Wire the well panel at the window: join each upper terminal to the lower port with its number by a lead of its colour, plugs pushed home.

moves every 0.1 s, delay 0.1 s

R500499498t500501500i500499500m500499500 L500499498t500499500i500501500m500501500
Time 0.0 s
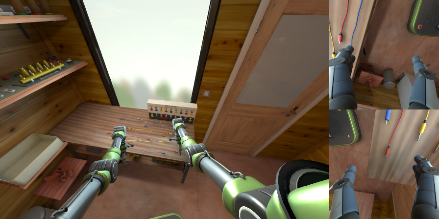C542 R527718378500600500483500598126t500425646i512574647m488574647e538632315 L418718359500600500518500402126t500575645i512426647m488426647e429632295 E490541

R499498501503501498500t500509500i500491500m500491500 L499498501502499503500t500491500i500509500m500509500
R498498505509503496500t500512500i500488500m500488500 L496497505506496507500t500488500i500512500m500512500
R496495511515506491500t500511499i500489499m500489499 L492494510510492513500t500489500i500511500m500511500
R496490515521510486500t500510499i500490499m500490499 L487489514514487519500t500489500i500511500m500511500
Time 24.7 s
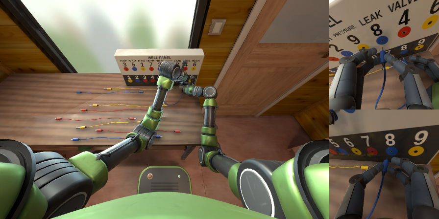C557 R532640401473547584596512525010t500491646i512524647m488512647e556648278 L518614401496555583590538479010t500509645i512476646m488487648e472631299 E500556

R502497512 L502497512
R499498513 L499498513
R499498510 L498499510
R499499506
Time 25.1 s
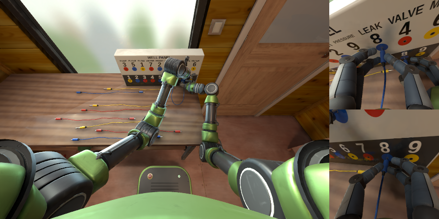C557 R533639405472548583596512525010t500491646i512524647m488512647e556646283 L519613405491556582591538485010t500509645i512476646m488487648e474627302 E500556

hold
hold
hold
hold
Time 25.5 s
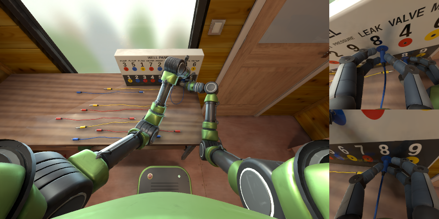C557 R533639407472548583596512525010t500490646i512524647m488512647e556645285 L519613407491556582591538485010t500509645i512476646m488487648e474627303 E500556

hold
hold
hold
hold
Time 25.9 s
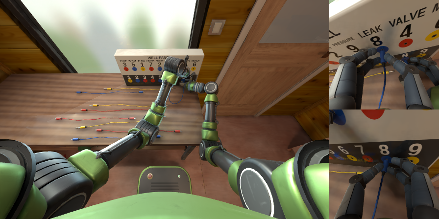C557 R533639407472548583596512525010t500490646i512524647m488512647e556645284 L519613407491556582591538485010t500509645i512476646m488487648e474627303 E500556

hold
hold
hold
Rt500509497m500484493 Lt500490496m500516493
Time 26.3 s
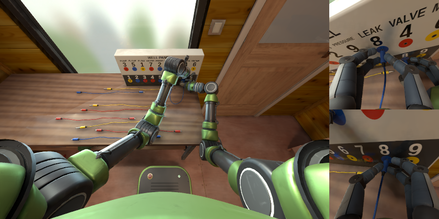C557 R533639407472548583596512525010t500490646i512524647m488512647e556645284 L519613407491556582591538485010t500509645i512476646m488487648e474627303 E500556

Rt500504499m500493498 Lt500496499m500507498
Rt500499500m500501500 Lt500501500m500499500
Rt500498500i500502500m500502500 Lt500502500i500498500m500498500
Rt500497499i500504500m500503500 Lt500503500i500496500m500497500
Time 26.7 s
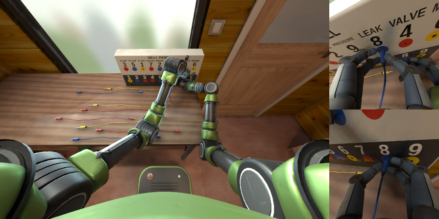C557 R533639407472548583596512525012t500489647i512524647m488512647e556645285 L519613407491556582591538485011t500510646i512476646m488486648e474627303 E500556

Ri500503500m500503500 L499499500i500498500
Ri500501500 Li500501500
Rt500499500 Li500504500
L499499498t500505500i500505500m500498499
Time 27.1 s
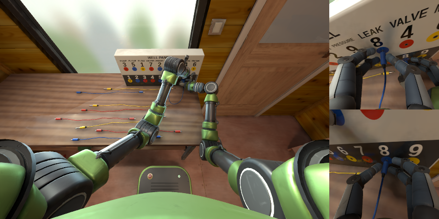C557 R533639407472547583596512525017t500486646i512526647m488516647e556645284 L519613407491556583591538485017t500512646i512473646m488484648e474627303 E500556

R499500496 L499500495500502500500i500505500m500499499
R499502492 L498502491501505500500t500504500i500506500
R498503488t500496500i500499500m500501500 L498503487501508500500t500502500i500505500
R498503486501501499500i500496500 L498503485501509500500
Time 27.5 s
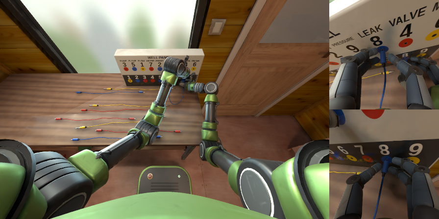C557 R533639406472547583596512525018t500486646i512526647m488516647e556646283 L519613406492555583591538483019t500517646i512479647m488483647e474627302 E500556

R498502489i500494500 L498502487501508500500i500502500
R499502493i500493500
Ri500494500
hold
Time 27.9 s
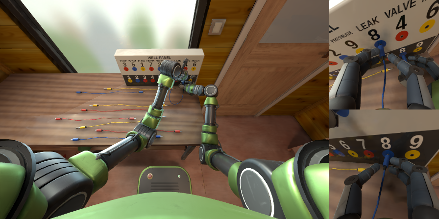C557 R533640403473547584596511525019t500482646i512521647m488517647e556647280 L519614402500554584589538476018t500518646i512483646m488483647e471630300 E500556

hold
hold
R499499498t500506500i500495500m500494500 L498499499t500494500i500505500m500506500
R498499498
Rt500506500i500495500m500494500 L497499499t500494500i500505500m500506500
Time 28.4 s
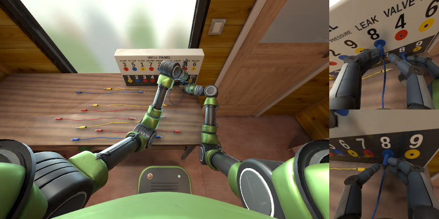C557 R533641403473547584596511525016t500483646i512516647m488516647e556647280 L519614402500554584589538475015t500516646i512484647m488484647e471631300 E500556

Rt500506500i500495500m500494500 Lt500494500i500505500m500506500
Rt500506500i500495500m500494500 Lt500494500i500505500m500506500
Rt500506500i500495500m500493500 Lt500495500i500505500m500506500
Rt500505497i500496498m500495497 L500499499t500495498i500503499m500504498
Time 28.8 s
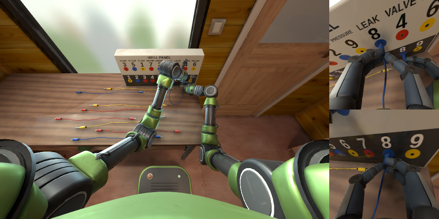C557 R533641402473547584596511525002t500491646i512511647m488509648e556647279 L519614402500554584589538475002t500509646i512490647m488491647e471631300 E500556

R499498500t500515493i500487495m500487494 Lt500485492i500511495m500512494
R499498501t500523487i500481491m500480490 L501499501t500477487i500518492m500519491
R499497503t500524487i500480491m500479490 L502498503t500476486i500519491m500521490
R499497509m500478489 L502498509
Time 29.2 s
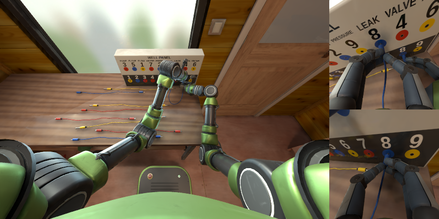C557 R533640402473547584596511524000t500495645i512505645m488509648e556647279 L519614402500554584589538475000t500506645i512492646m488492647e471631300 E500556

R499497515i500489494 L501497515
R499497515 L500498515t500481489
hold
hold
